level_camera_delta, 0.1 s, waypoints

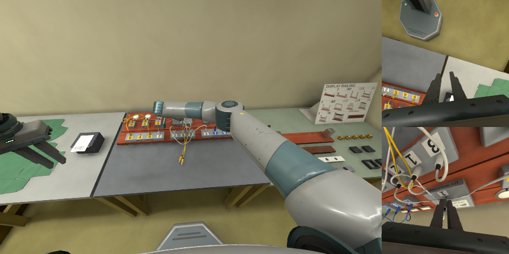R -64 594 650, 34 75 57, -86 0 51, 11. L -484 420 222, 0 100 0, -87 0 -49, 26. Base. Camera 681, 0 73 69, 100 0 0

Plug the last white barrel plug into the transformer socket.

R499510499500500500489 L500500500500500500500 B500499500
